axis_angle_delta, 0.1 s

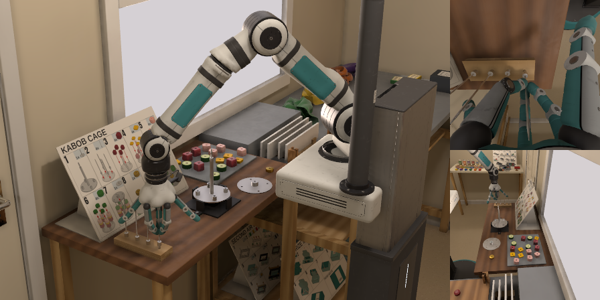R 422 405 947, 0 -1 -100, -59 81 -1, 1, tips 0 -6 146, 106 -34 136, 6 8 147, -6 8 147, -105 -34 136. Base. Camera -640 1687 1918, 50 -76 -41, -84 -55 0

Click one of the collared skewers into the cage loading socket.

position: 0.1 -0.4 3.5; rotation: 0.76 -0.65 -0.07 0.1; gripper: 0.0; thumb: 0.0 0.1 -0.1; index: 0.5 -0.1 -0.5; middle: -0.2 -0.2 -0.1; ring: 0.2 -0.3 -0.1; little: -0.5 -0.1 -0.5
base: 0.0 0.0 0.0
